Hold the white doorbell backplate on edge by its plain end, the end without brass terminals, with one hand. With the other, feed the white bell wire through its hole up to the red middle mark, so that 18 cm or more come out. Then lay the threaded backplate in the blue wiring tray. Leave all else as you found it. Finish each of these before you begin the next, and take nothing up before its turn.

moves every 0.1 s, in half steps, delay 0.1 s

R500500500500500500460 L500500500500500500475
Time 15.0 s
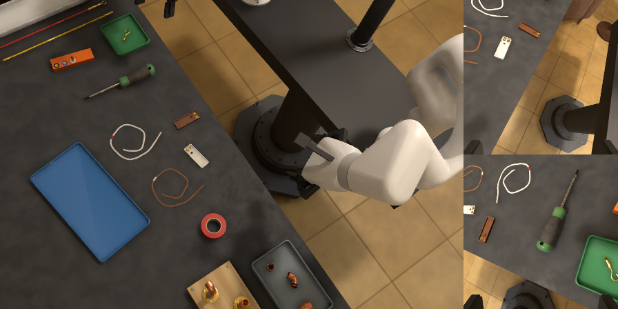C568 R491766451495585448422530556089e571689549 L577756354461579547550475583089e681684393

R499500498500504500460 L498502501499498498500
R500502492502510499460 L494504502499492498500
R499506484504518499460 L489508503498484494500
R498508473505528496475 L484510503496474493500
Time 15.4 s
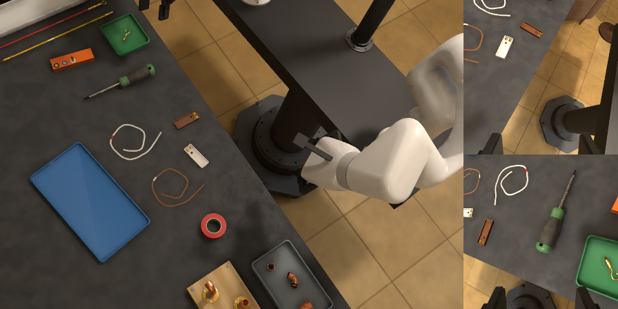C568 R490767449492586449426529561039e571688548 L576757354460580545545474586064e681684393

R497510470505536496500 L478514504495468491500
R499508467506540498500 L476516505495464489500
R499510467506542498500 L475516506495462489500
R498510465508540498500 L475514507495462489500
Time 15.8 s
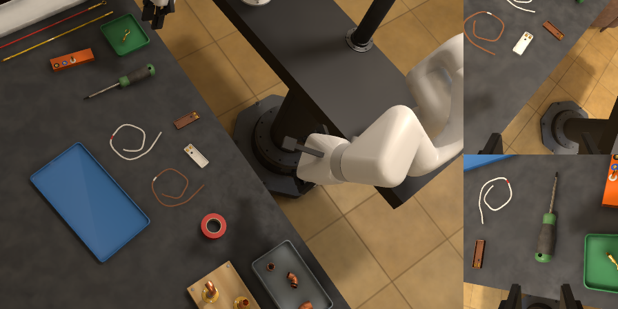C568 R490768444483588455442528577034e572686542 L572759355457583535525474593064e682685395

R498510465507540496500 L476516505495462489500
R498508465505540496500 L476516505495462489500
R499510467506540498500 L476516505495464489500
R498508465506540498500 L477516507495464489500
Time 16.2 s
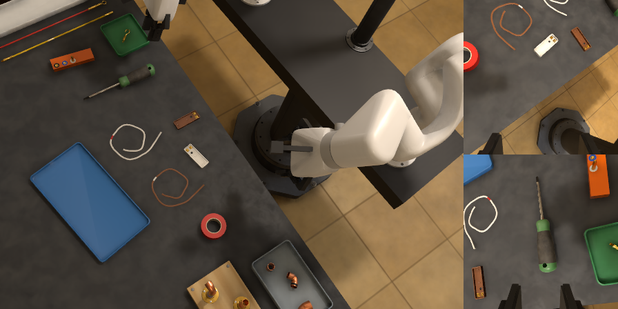C568 R490770436473590466470526592034e572684530 L567763356457588519495477597064e682685398

R498510465507540496500 L476518505497462489500
R499508467505542494500 L477516507498462488500
R499508467505542494500 L475516506500464487500
R499508467502542493500 L477516507500464487500
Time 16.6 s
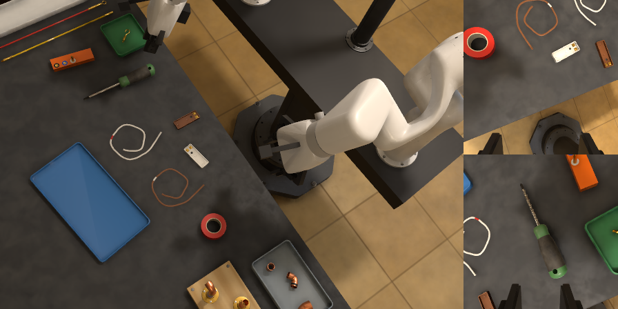C568 R489772430469592478498523597034e569683522 L562766357461592508469479593064e677684399

R500508465502540493500 L476514505501464489500
R499510467502540493500 L477514507503462489500
R500508465503540495500 L477514507503462489500
R499510467504540493500 L477516507502464487500
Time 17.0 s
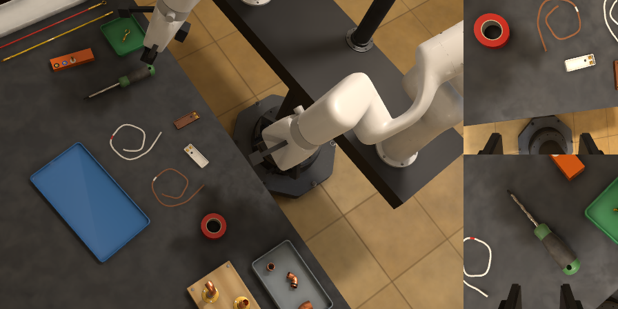C568 R489774423468594488526521594034e562683515 L558769358468595501444481581064e671683398

R500510466504540493500 L477516507502464487500
R500508465502540493500 L476516505503462489500
R502510466502540493500 L477516507505462488500
R499508467500542494500 L477514507505464490500
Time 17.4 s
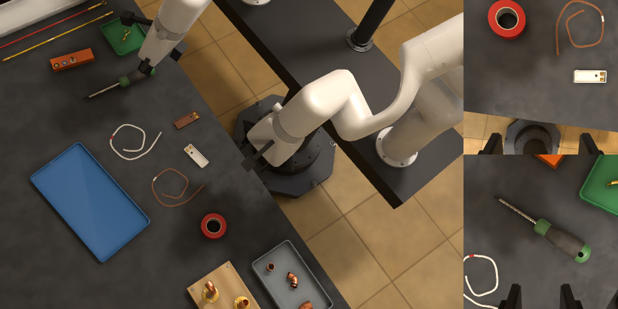C568 R489776416471596498552517584034e554685507 L553772359476597496424484563064e664683395

R500510465500540494500 L477516507508464491500
R500508465498540494500 L479514506508464493500
R500508465498540492500 L477514507510462493500
R500510466498540492500 L478516509510464493500
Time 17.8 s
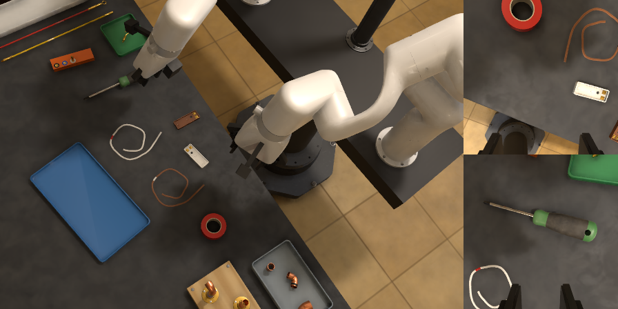C568 R490778409476597505574515566034e547689499 L549775361483598497410486541064e657684391

R500510465498540492500 L476516509510464493500
R502510466498540494500 L477516507510464493500
R500510466496540495500 L475514507510464493500
R500508465496540493500 L478516509510464493500
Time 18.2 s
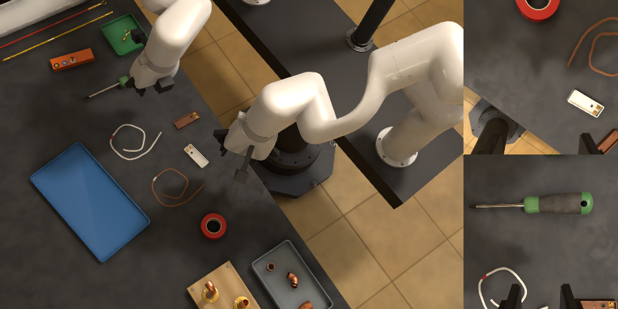C568 R490779403482598509588512546034e543692494 L544778362487599500403488520064e652685387

R500508465496540493500 L477514507508464493500
R500510465498540492500 L476514509509462495500
R500510465496540495500 L475516507511462497500
R502510464494540495500 L477516507512464498500
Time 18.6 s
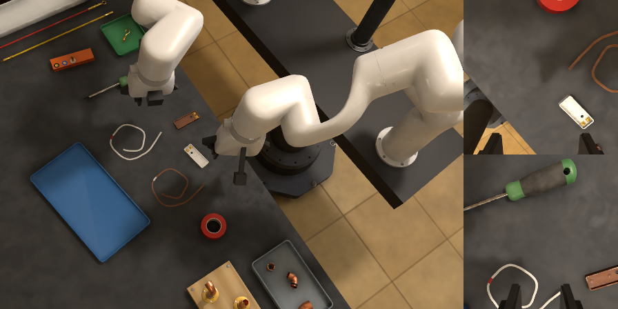C568 R490781396489599511598508519034e539697487 L540781364491600504401491493064e645687383

R500508465493540498500 L477516507512464498500
R498510465493540498500 L474514510513464500500
R501510462493540496500 L476516509513464500500
R500510465493540496500 L477516507513464502500
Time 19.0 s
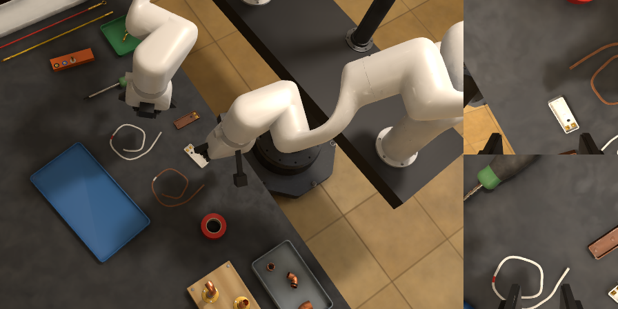C568 R490783389494599508599507491034e537702481 L535784365490599510405494468064e640689381

R500510465493540496500 L476514509511464503500
R500512465495540497500e523522460 L475514507511462503500
R500512465495540497500e552526445 L475514507513464500500
R502508464493538498500e568530440 L477512507511466501500
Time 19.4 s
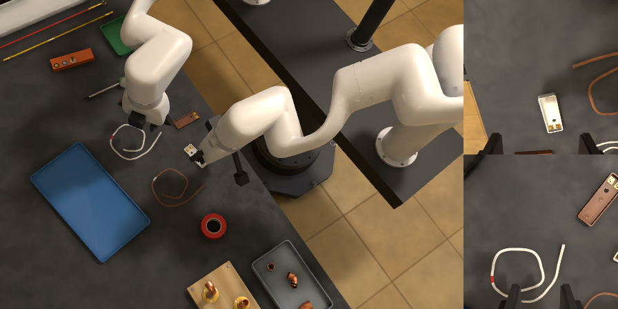C568 R490786382500600506592503460034e540709471 L529787367485598516419497442064e636691379

R497500470491532498500e558528451 L481512506509472502500
R498500478494522500500e544526464 L487510506507480502500
R500500485496512501500e527516477 L492506502504488501500
R500500494
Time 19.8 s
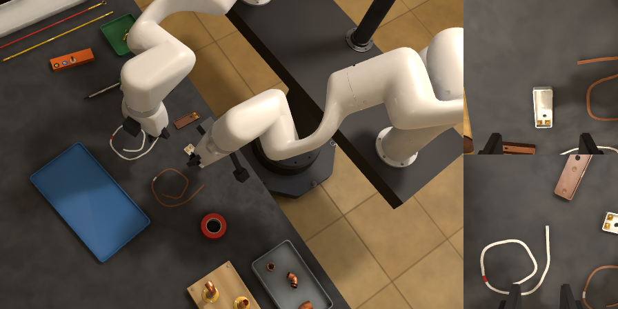C568 R490786377501600501584500446034e548713465 L527789368482597518428500431064e634692378

hold
hold
hold
L501508498500500500478
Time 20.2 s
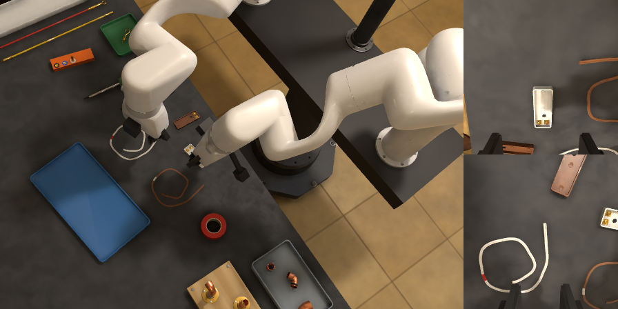C568 R490786376501600501583500445034e550714464 L526789368482597518429500430064e634693378

L501516498
L503534495
L502546493500498500500
L502552493
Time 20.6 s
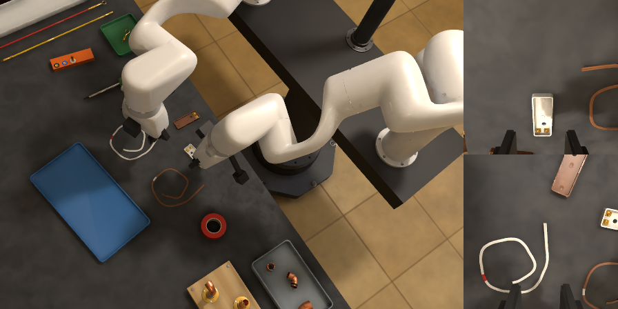C568 R490786376501600501583500445034e550714464 L527794367482597519429500430042e633693377

L505550494
L503538497
L502530499
L498520501
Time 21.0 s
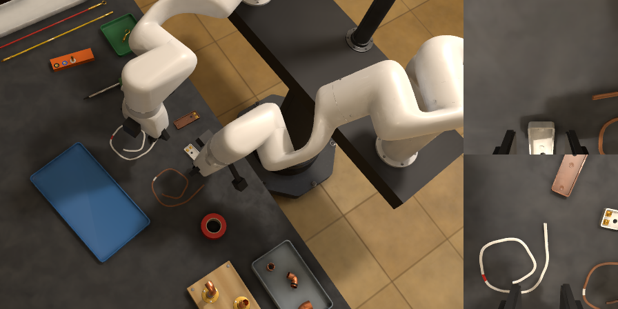C568 R490786376501600501583500445034e550714464 L527803366482597518429500429042e629696375

L499514502
L500506500
hold
L500500500500500500460
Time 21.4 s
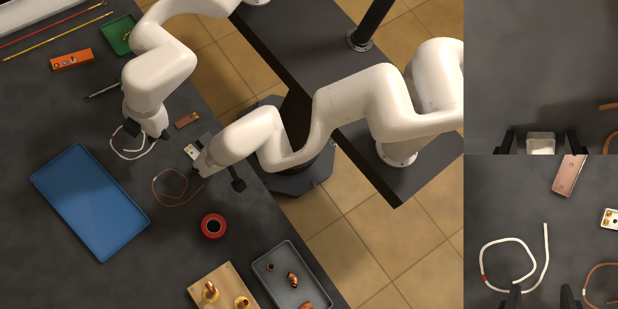C568 R490786376501600501583500445034e550714464 L527805366482597518429500429042e629696375

L500500500500500500460
L500500500500500500460
L500500500500500500469
hold
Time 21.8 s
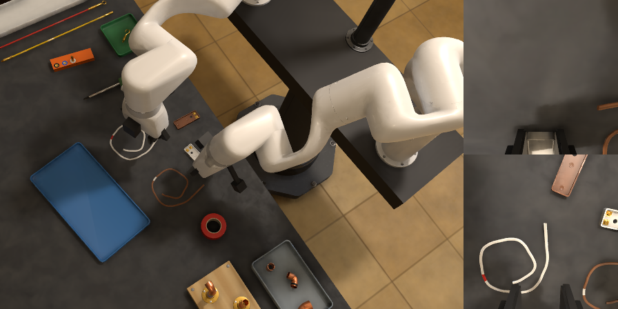C568 R490786376501600501583500445034e550714464 L527805366482597518429500429024e629696375

hold
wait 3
Le494498523
Le489496541
Le488498550
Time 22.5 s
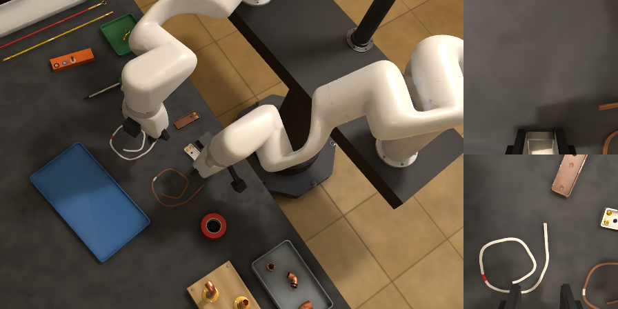C568 R490786377501600501583500445034e550714464 L527805366482597519429501429024e628696378

Le489500547
Le487502548
Le488504550
L500500500498500501500e490504549
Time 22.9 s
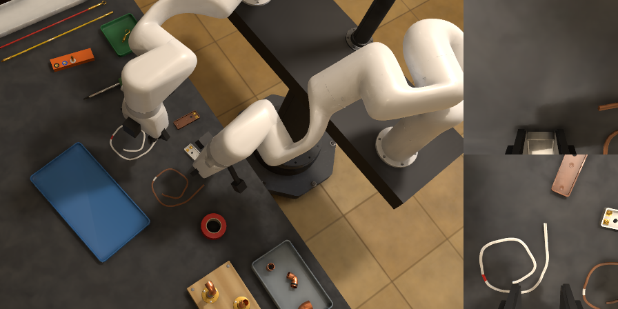C568 R490786376501600501583500445034e549714464 L527805366482597519429501429024e625696388

L499492502495500504500e500498535
L499482504492502507500e513490521
L498472507485504513500
L497470509478506517500
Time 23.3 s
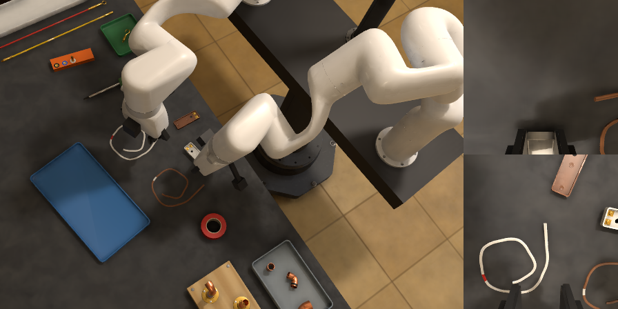C568 R490786376501600501583500445034e549714464 L527802367478597514429494430024e627695393

L494472516473506521500
L492476521470506524500
L493486525470506524500
L490492528470506524500
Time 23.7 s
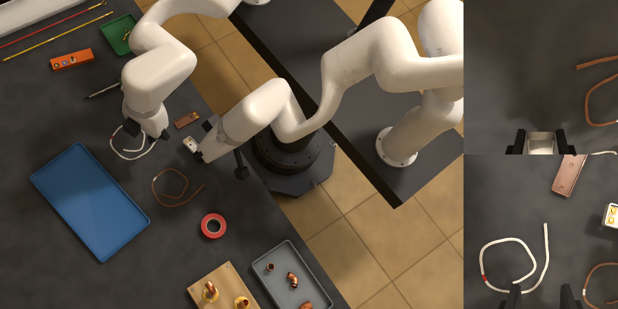C568 R490786376501600501583500445034e549714464 L526797370466594499428473436024e632692396

L488494529470506524500
L486496531470506524500
L489498533471506523500
L487498533472508525500
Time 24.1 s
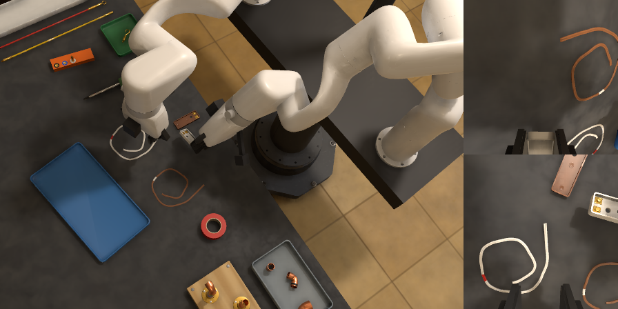C568 R490786376501600501583500445034e549714464 L523796377450584481432448448024e635692406

L486498531470506526500
L486498529470506526500
L486496531468506524500
L487498527468506524500
